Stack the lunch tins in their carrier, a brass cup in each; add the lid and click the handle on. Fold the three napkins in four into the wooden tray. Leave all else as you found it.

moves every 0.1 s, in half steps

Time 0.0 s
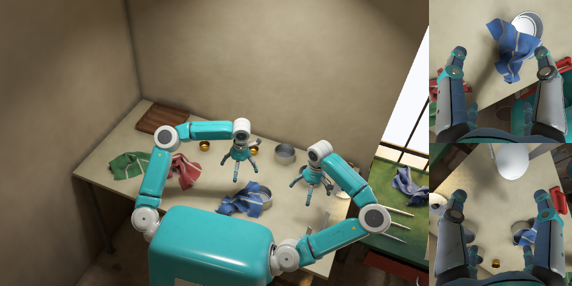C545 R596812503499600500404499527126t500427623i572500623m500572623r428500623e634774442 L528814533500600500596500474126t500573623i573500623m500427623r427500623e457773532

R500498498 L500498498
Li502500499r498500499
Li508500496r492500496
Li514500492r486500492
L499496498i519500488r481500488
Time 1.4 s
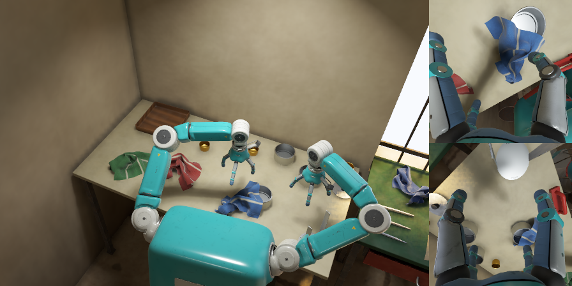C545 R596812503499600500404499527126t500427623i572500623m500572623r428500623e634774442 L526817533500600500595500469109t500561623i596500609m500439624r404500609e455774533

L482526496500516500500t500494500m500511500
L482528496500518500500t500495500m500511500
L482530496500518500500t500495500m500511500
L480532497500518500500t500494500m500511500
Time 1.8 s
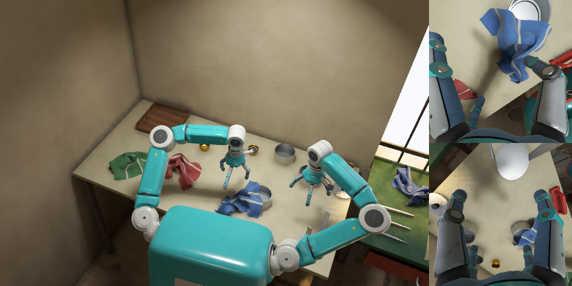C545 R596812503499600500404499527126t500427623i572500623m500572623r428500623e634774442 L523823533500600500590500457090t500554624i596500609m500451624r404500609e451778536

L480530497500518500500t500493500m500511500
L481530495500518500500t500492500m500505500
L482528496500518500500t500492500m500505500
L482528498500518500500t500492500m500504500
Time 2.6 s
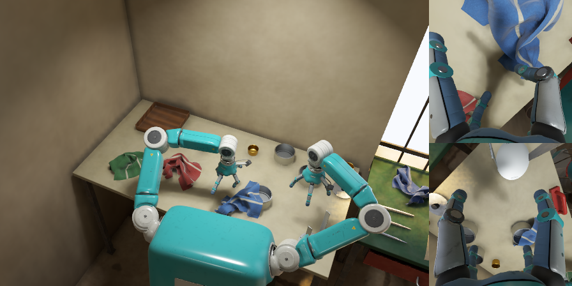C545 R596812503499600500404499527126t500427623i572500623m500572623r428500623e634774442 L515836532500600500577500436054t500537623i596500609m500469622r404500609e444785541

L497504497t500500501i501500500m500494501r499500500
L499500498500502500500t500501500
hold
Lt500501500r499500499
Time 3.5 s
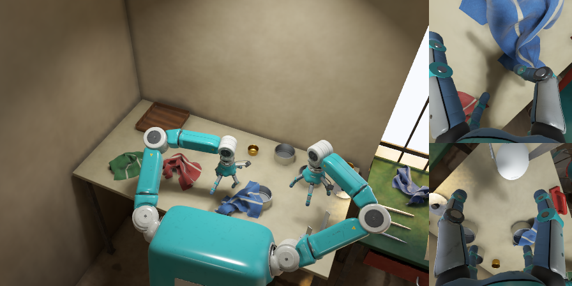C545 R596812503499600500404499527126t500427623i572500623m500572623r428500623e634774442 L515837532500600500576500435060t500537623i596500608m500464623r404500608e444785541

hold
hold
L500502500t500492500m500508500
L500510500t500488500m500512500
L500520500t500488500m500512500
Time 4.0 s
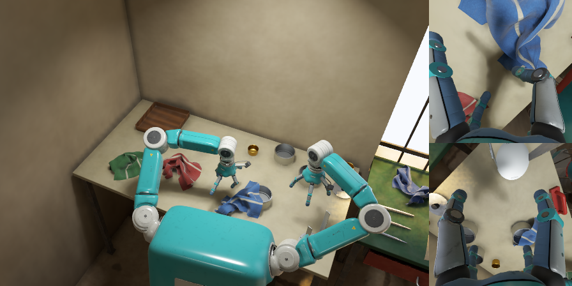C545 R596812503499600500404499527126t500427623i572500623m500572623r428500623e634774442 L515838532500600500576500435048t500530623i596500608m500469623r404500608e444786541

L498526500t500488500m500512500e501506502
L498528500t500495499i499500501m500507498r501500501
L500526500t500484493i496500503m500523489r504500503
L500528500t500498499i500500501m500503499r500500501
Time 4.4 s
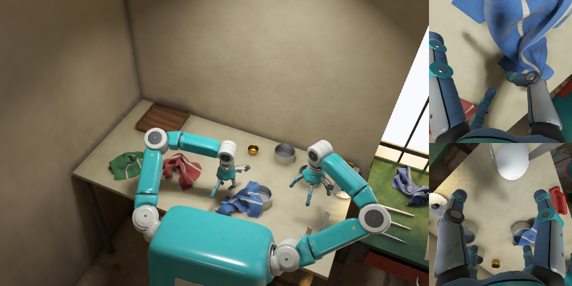C545 R596812503499600500404499527126t500427623i572500623m500572623r428500623e634774442 L515844532500600500576500435022t500518621i595500609m500483621r405500609e444788542

L500528500t500489495i498500502m500515493r502500502
L498528500t500505504i502500498m500492505r498500498
L498528500t500497499i499500501m500505498r501500501
L498528500t500507504i502500498m500491505r498500498
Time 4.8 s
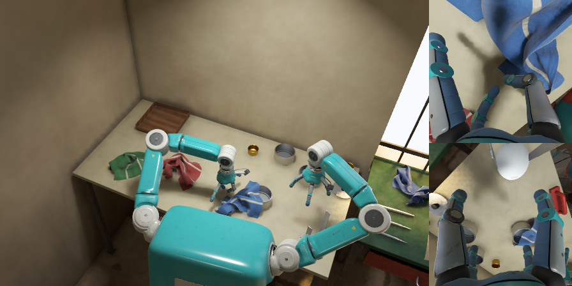C545 R596812503499600500404499527126t500427623i572500623m500572623r428500623e634774442 L515851533500600500576500435013t500514621i595500610m500488620r405500610e444791544

L498526500
L500518500
L500510498
L500504498
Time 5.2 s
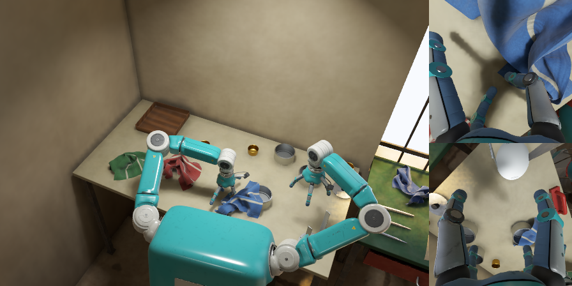C545 R596812503499600500404499527126t500427623i572500623m500572623r428500623e634774442 L515856533500600500576500435023t500519623i596500608m500482623r404500608e444794545

hold
hold
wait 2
L498500500
L498504500
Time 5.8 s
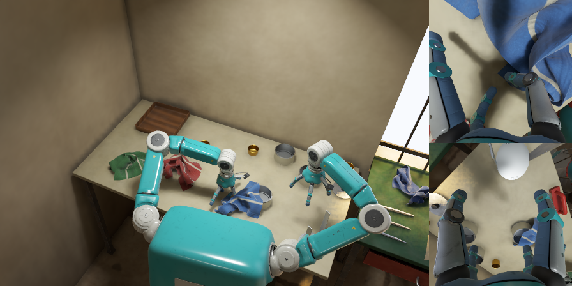C545 R596812503499600500404499527126t500427623i572500623m500572623r428500623e634774442 L515857533500600500576500435024t500519623i596500608m500482623r403500608e444794545

L500506498
L500508498
L499508498
L499508498
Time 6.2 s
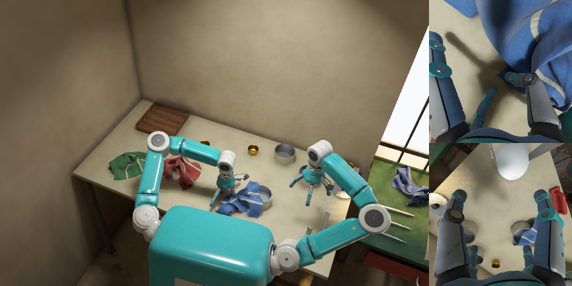C545 R596812503499600500404499527126t500427623i572500623m500572623r428500623e634774442 L515859533500600500576500435024t500519623i596500608m500482623r403500608e444795545

L500508498
L500508498
L500508498
L499510498
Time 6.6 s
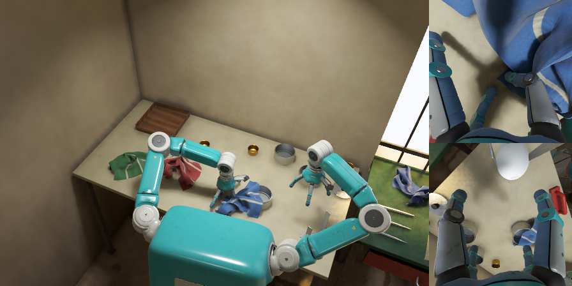C545 R596812503499600500404499527126t500427623i572500623m500572623r428500623e634774442 L515861533500600500576500435023t500518623i596500608m500482623r403500608e445796545

L499508498
L498496500
hold
hold
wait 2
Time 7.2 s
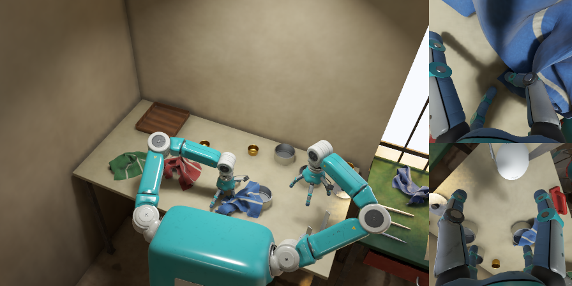C545 R596812503499600500404499527126t500427623i572500623m500572623r428500623e634774442 L515861533500600500576500435024t500519623i596500608m500482623r403500608e445796545

hold
hold
L500500498
L500502498
L498504500
L498504500
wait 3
Lt500496500m500504500
hold
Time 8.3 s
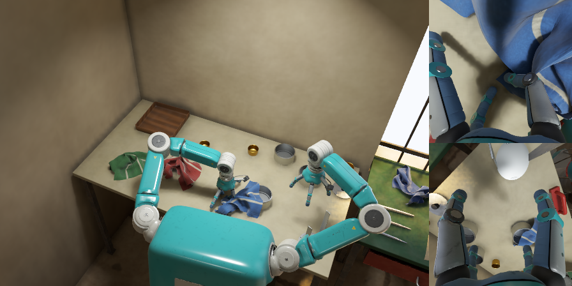C545 R596812502499600500404499527126t500427623i572500623m500572623r428500623e634774442 L515861533500600500576500435020t500516623i596500608m500483623r403500608e445797545

Lt500496500m500504500
Lt500496500m500504500
Lt500497501m500504501
Lt500497501m500504500
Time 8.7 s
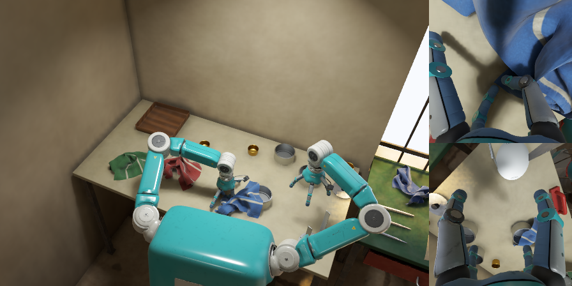C545 R596812502499600500404499527126t500427623i572500623m500572623r428500623e634774442 L515861533500600500576500435010t500511623i596500608m500487623r403500608e445797545

Lt500497501m500505500
L500502498t500496500m500505500
L498502500t500496500m500505500
Lt500496500m500505500
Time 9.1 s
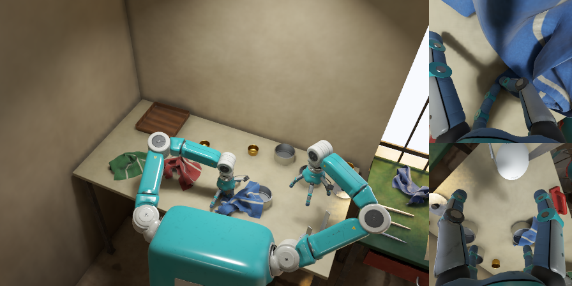C545 R596812502499600500404499527126t500427623i572500623m500572623r428500623e634774442 L515861533500600500576500435002t500507623i596500608m500491624r403500608e445797545

Lt500496500m500506500
Lt500495500m500507501
Lt500495500m500507502
L501504496t500495499m500508500
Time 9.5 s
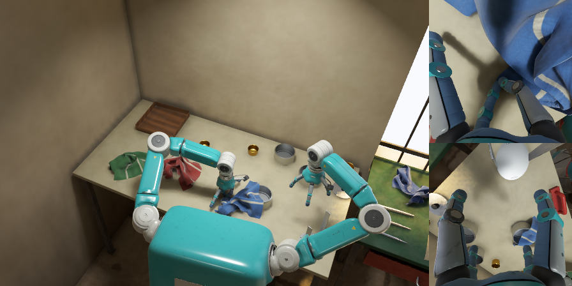C545 R596811502500600500404499527126t500427623i572500623m500572623r428500623e634774442 L515860533500600501576500435000t500505625i596500608m500495627r403500608e444796545

L501506496t500487492i498500502m500520489r502500502
L500506498t500473479i497500503m500541468r504500504
L500504498t500464465i495500504m500551442r505500504
L500502498t500465465i495500504m500552440r505500504
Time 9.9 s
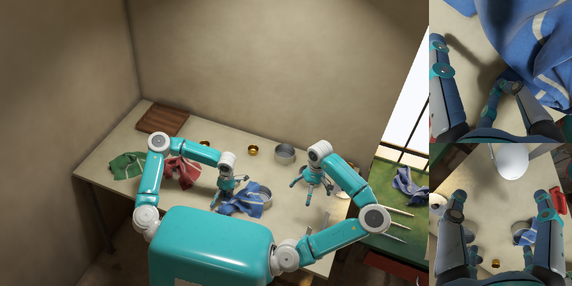C545 R596812502499600500404499527126t500427623i572500623m500572623r428500623e634774442 L515860533500600500576500435000t500502623i593500611m500497627r408500612e445796545

Lt500467467i495500504r505500504
Li495500504r505500504
Li494500504r506500504
Li494500504r506500504
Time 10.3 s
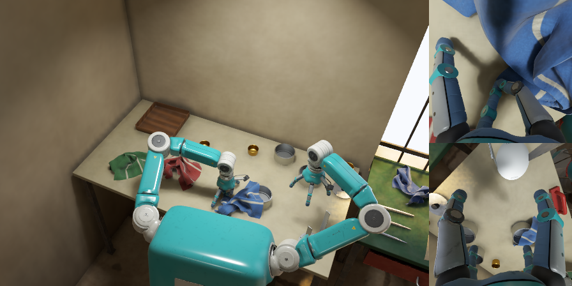C545 R596812503499600500404499527126t500427623i572500623m500572623r428500623e634774442 L515860533500600500576500435000t500501623i587500616m500496627r414500616e445796545

Li494500504r506500504
Li494500503r506500503
Li494500503
Li495500503r503500502
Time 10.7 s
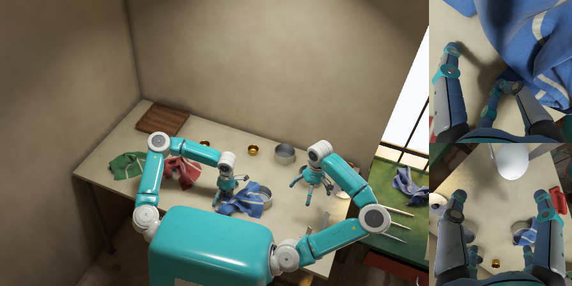C545 R596812503499600500404499527126t500427623i572500623m500572623r428500623e634774442 L515860533500600500576500435000t500501623i580500620m500496627r420500620e445796545

Li495500502r504500502
Li496500502
Lr501500500
Lr501500500
Lr502500500
Lr502500501
hold
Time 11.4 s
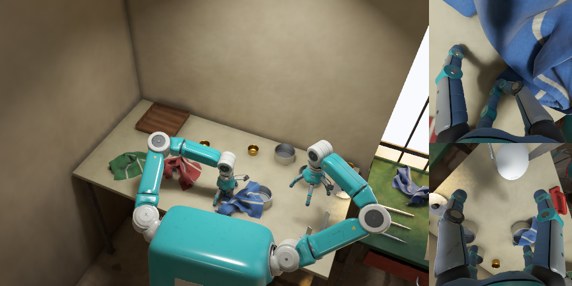C545 R596812503499600500404499527126t500427623i572500623m500572623r428500623e634774442 L515860533500600500576500435000t500501623i575500622m500496627r425500622e445796545

hold
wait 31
L499494498
L497486497
L496472499
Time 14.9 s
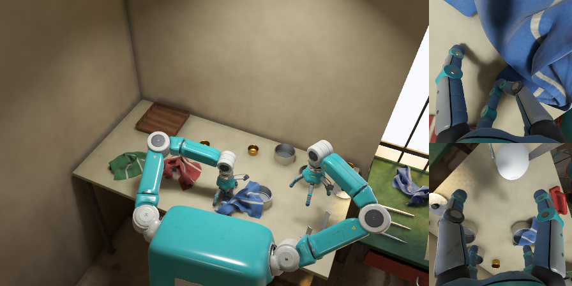C545 R596812503499600500404499527126t500427623i572500623m500572623r428500623e634774442 L514859533500600500576500435000t500501623i575500622m500496627r425500622e444796545

L494462501
L494458501500498500500
L496458499t500502500i501500499m500503498r499500499
L496468499t500503500i509500495m500500497r490500495
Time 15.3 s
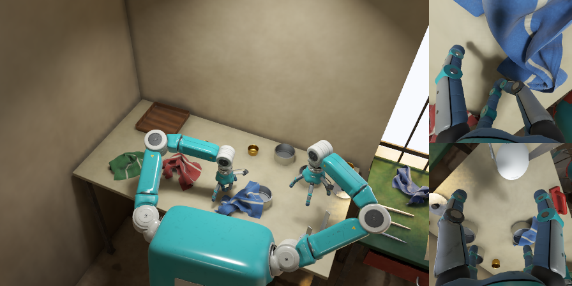C545 R596812503499600500404499527126t500427623i572500623m500572623r428500623e634774442 L513850533500600500576500435000t500504623i576500622m500496627r424500622e442792544

L498480500i514500492m500501496r486500492
Lt500490493i505500498m500516486r495500498
L500494498t500489492i494500503m500518486r506500503
Lt500496497i494500503m500508494r506500503
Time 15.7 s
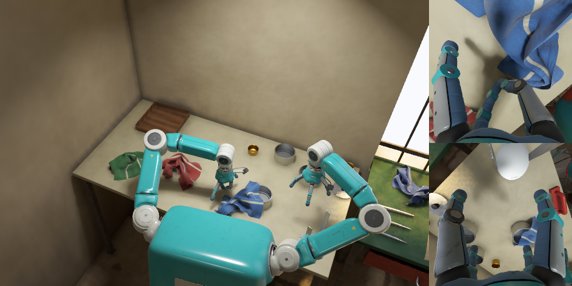C545 R596812503499600500404499527126t500427623i572500623m500572623r428500623e634774442 L513849533500600500576500435000t500502621i581500619m500495624r419500619e442791544

Lt500499499i495500503m500505497r504500502
Lt500500499i499500500m500505497
Lt500508503i499500501m500495502r501500501
Lt500532508i497500501m500471507r503500501
Lt500552506i495500502m500447505r505500502
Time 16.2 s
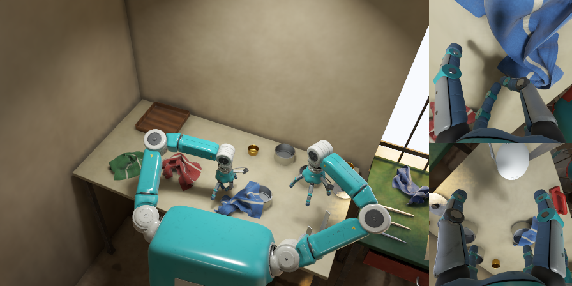C545 R596812503499600500404499527126t500427623i572500623m500572623r428500623e634774442 L513849533500600500576500435013t500514625i578500621m500488627r422500621e442791544

Lt500558499i495500502m500440497r506500502
Lt500541494m500457494
Lt500522494i498500501m500475493r502500501
hold
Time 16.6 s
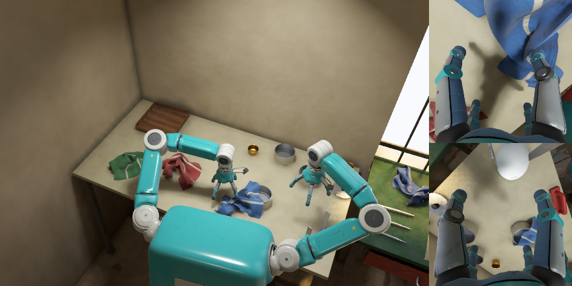C545 R596812503499600500404499527126t500427623i572500623m500572623r428500623e634774442 L513849533500600500576500435126t500571624i573500623m500430626r427500623e442791544

Lm500496498
Lt500496499i495500500m500504499r505500500
L498498500500502500500t500488499i487500500m500512499r513500500
L499498498500504500500t500488500i488500500r512500500
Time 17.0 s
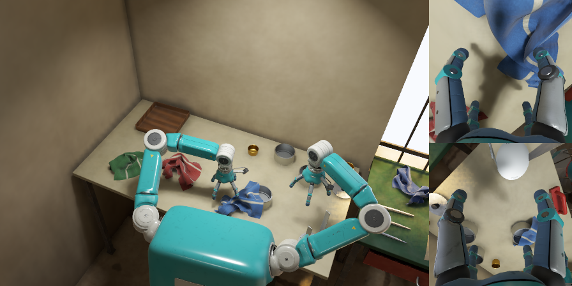C545 R596812503499600500404499527126t500427623i572500623m500572623r428500623e634774442 L513849533500600500576500435122t500568623i567500623m500433625r433500623e442791544

L499498498500504498500t500489500i489500500m500507498r512500500
L500496498500506498500t500493500i488500500m500508499r512500500
L499496498500506500500t500494500i488500500m500510499r512500500
L499498498500508500500t500495500i488500500m500511500r512500500
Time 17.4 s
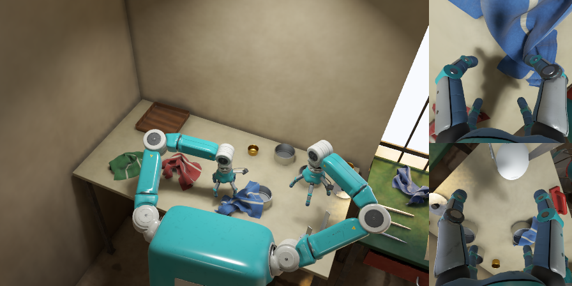C545 R596812503499600500404499527126t500427623i572500623m500572623r428500623e634774442 L513849533500600500573500432099t500556623i552500623m500444623r448500623e442791544

L499498498500508500500t500494500i488500500m500512500r512500500
L500496498500506500500t500493500i488500500m500512500r512500500
L501496496500506500500t500492500i488500500m500512500r512500500
L499498496500508500500t500491500i488500500m500512500r512500500
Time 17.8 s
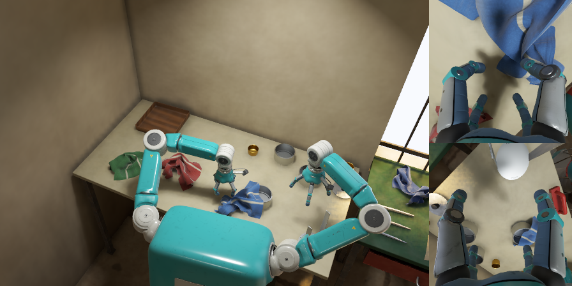C545 R596812503499600500404499527126t500427623i572500623m500572623r428500623e634774442 L513849532500600500569499428077t500548623i539500623m500458623r461500623e442791544

L499498498500508500500t500491500i488500500m500512500r512500500
L499496498500508500500t500488500i488500500m500512500r512500500
L500496498500508500500t500488500i489500500m500512500r511500500
L500498498500508500500t500488500i494500500m500511500r506500500
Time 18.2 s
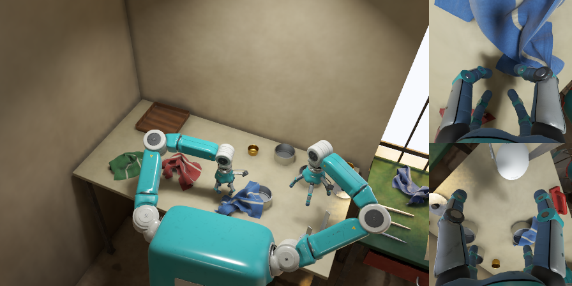C545 R596812503499600500404499527126t500427623i572500623m500572623r428500623e634774442 L513849532500600500565500424050t500535623i525500624m500472623r475500623e442792544

L499498498500506500500t500488500i495500500m500506500r505500500
L499496498500506500500t500495500i497500499m500502499r503500499
L499496498500508500500t500491496i484500493m500515493r516500493
L500498498500508500500t500496500i499500500m500502500r501500500
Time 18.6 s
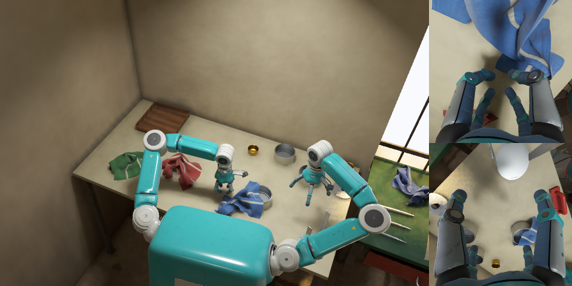C545 R596812503499600500404499527126t500427623i572500623m500572623r428500623e634774442 L513848532500600499560499420031t500524623i518500622m500480622r482500622e442792544

L501498496502506500500t500493498i492500497m500508497r508500497
L499498496502506500500t500487494i484500491m500516491r516500491
L499496498500508500500t500500501i502500500m500500501r498500500
L498496500500508500500i510500504m500491504r490500504
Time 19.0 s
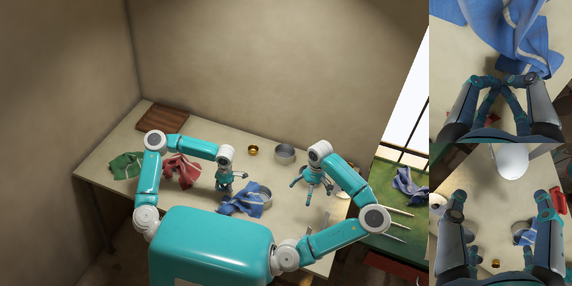C545 R596812503499600500404499527126t500427623i572500623m500572623r428500623e634774442 L513849532500600500556500417009t500514619i507500617m500491617r493500617e442792544

L499498498500508500500
L499498496500508500500
L499498498500506500500
L500496498500506500500
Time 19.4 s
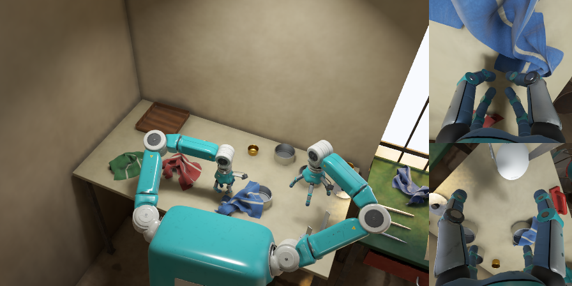C545 R596812503499600500404499527126t500427623i572500623m500572623r428500623e634774442 L513849532500600500551500414027t500521623i520500623m500480623r480500623e442793544

L500496498
L500498498500502500500
L499498498
hold
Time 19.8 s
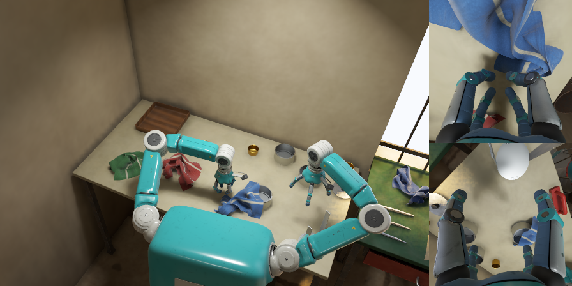C545 R596812503499600500404499527126t500427623i572500623m500572623r428500623e634774442 L513849531500600500550500413028t500521623i520500623m500479623r480500623e442793544

hold
L500502498
L502508499
L503516497
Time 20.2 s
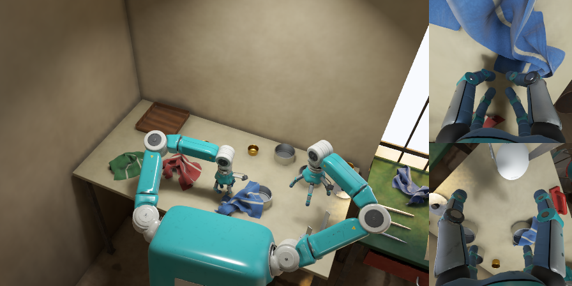C545 R596812503499600500404499527126t500427623i572500623m500572623r428500623e634774442 L513850531500600500550500413028t500521623i520500623m500479623r480500623e442794545

L505522495
L506526493e508506502
L506524493
L503516495
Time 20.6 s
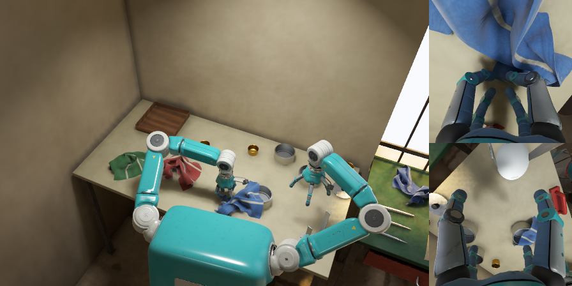C545 R596812503499600500404499527126t500427623i572500623m500572623r428500623e634774442 L514856530500600500550500413028t500521623i520500623m500479623r480500623e444795545

L503510497
L500504498
hold
hold
hold
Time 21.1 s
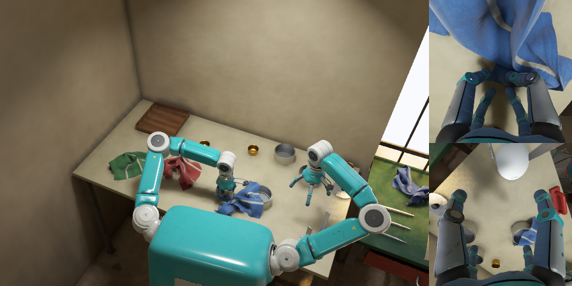C545 R596812503499600500404499527126t500427623i572500623m500572623r428500623e634774442 L514857530500600500550500413028t500521623i520500623m500479623r480500623e444796545

hold
L500500498
L500502498
L500506500
L500508500
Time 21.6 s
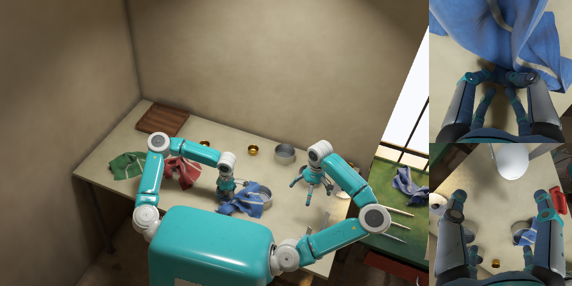C545 R596812503499600500404499527126t500427623i572500623m500572623r428500623e634774442 L514858530500600500550500413028t500521623i520500623m500479623r480500623e445797546

L500508498
L499508498
L499508498
L499508498
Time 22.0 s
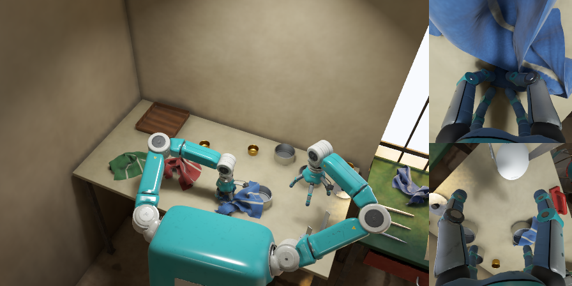C545 R596812503499600500404499527126t500427623i572500623m500572623r428500623e634774442 L514861530500600500550500413028t500521623i520500623m500479623r480500623e445798546

L500508498
L500506498
L498496500
L498496500i502500501r499500501
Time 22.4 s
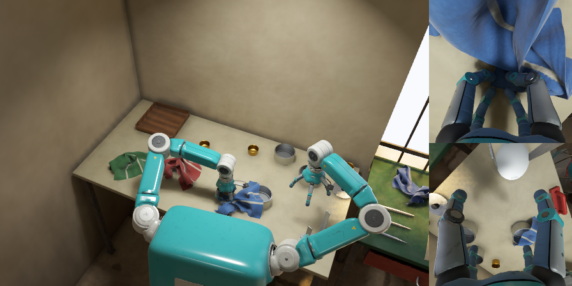C545 R596812503499600500404499527126t500427623i572500623m500572623r428500623e634774442 L514861530500600499550500413028t500520623i520500623m500479623r480500623e445798546

hold
Li501500500
L500498498
Lr499500500
hold
L500500500
L500502500
L499502498
L499504498
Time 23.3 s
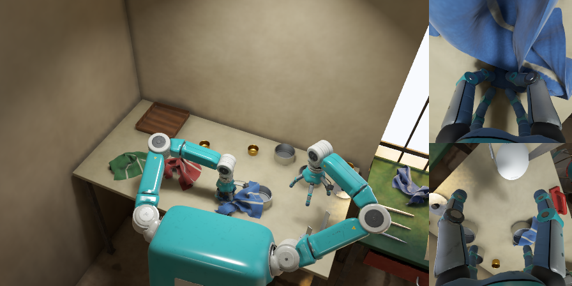C545 R596812502499600500404499527126t500427623i572500623m500572623r428500623e634774442 L515861530500600500550500413027t500520623i520500622m500479623r480500623e445798546

hold
Li501500501
hold
Lr498500501
hold
Lt500501501
Lt500496501i496500501m500504501r503500501
Lt500496500
Lt500495500i496500500m500505500r504500500
L498504500t500494500i495500500m500506500r505500500
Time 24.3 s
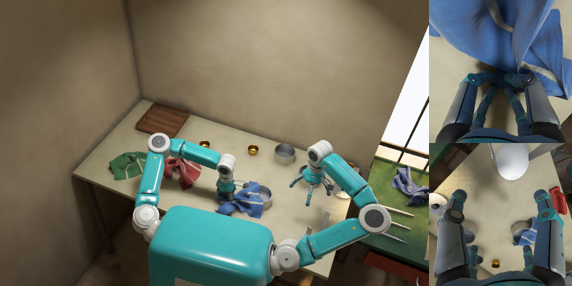C545 R596812502499600500404499527126t500427623i572500623m500572623r428500623e634774442 L515861530500600500550500413021t500517623i517500623m500482624r482500623e445798546

Li495500500m500506500r505500500
Lt500495500i495500500m500506500r505500500
Lt500494500i494500500m500507499r505500500
L500504498t500494500i494500500m500508499r505500500
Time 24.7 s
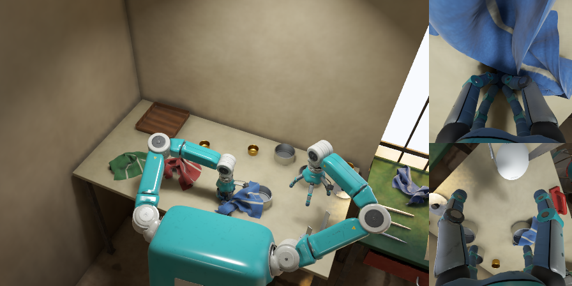C545 R596812503499600500404499527126t500427623i572500623m500572623r428500623e634774442 L514861530500600500550500413012t500511624i513500624m500486624r487500623e445798546

L500502498t500494499i494500499m500507499r506500500
Lt500493499i493500499m500507499r506500499
L498504500t500497499i493500499m500508499r507500499
Li493500499m500508499r502500499
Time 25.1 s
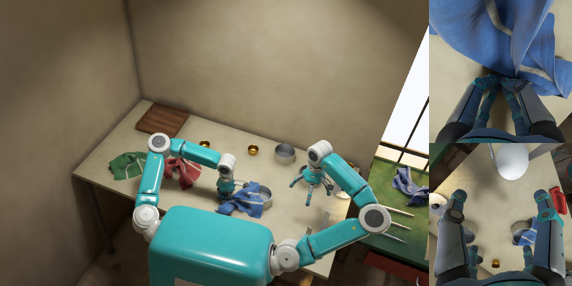C545 R596812502499600500404499527126t500427623i572500623m500572623r428500623e634774442 L515860530500600500550500413004t500507625i509500625m500489625r490500625e445798546

Li491500501m500504498
L499504498t500499499i491500500
Lt500491496i486500494m500514493r512500494
Lt500477484i471500472m500533475r530500478
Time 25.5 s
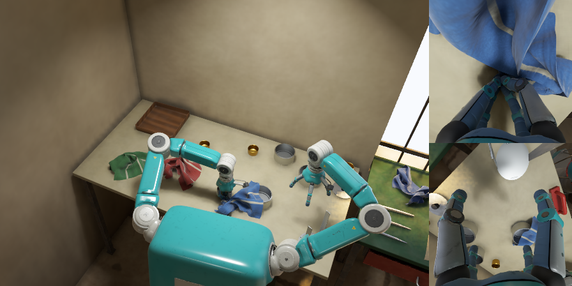C545 R596812502499600500404499527126t500427623i572500623m500572623r428500623e634774442 L515860530500600500550500413003t500508624i504500627m500492625r492500623e445798546

L499506498t500467471i461500449m500544454r540500458
Lt500466467i459500442m500544446r541500452
L499502498i459500446m500544447r539500454
Lt500468469
L499502498m500543448
Lt500468469
L499504498
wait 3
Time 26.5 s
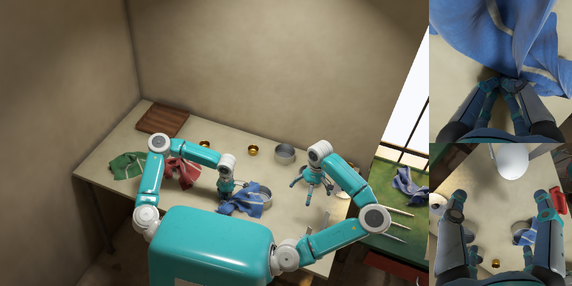C545 R596812503499600500404499527126t500427623i572500623m500572623r428500623e634774442 L515861530500600500550500413000t500505623i504500624m500494624r496500621e445798546

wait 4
L496498499
L496490499
L496478501
L496466501
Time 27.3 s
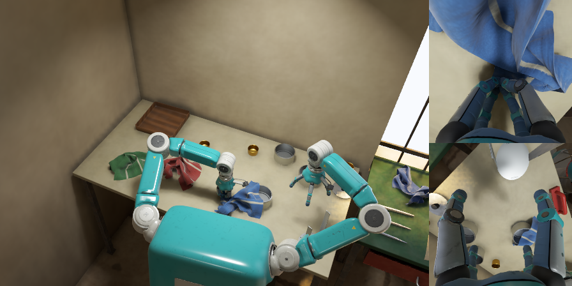C545 R596812503499600500404499527126t500427623i572500623m500572623r428500623e634774442 L514858531500600500550500413000t500505623i504500624m500495624r496500621e444797546

L494464501500502500500
L493464503
L493464503i459500447
L493466503t500472475i462500457m500539458r535500464
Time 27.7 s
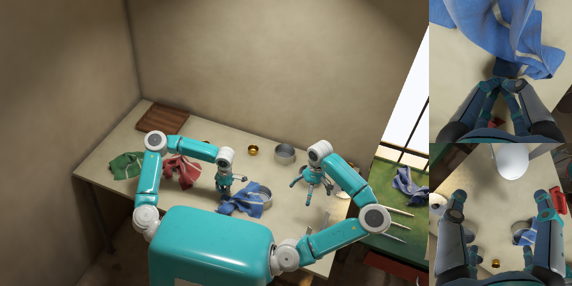C545 R596812503499600500404499527126t500427623i572500623m500572623r428500623e634774442 L513851531500600500549500413000t500505623i504500624m500495624r496500621e442794545

L496474501t500477481i468500468m500534468r529500473
L498482500t500483487i475500478m500527478r522500483
L498490500t500490492i483500487m500518487r513500491
Lt500496497i493500495m500508495r503500498
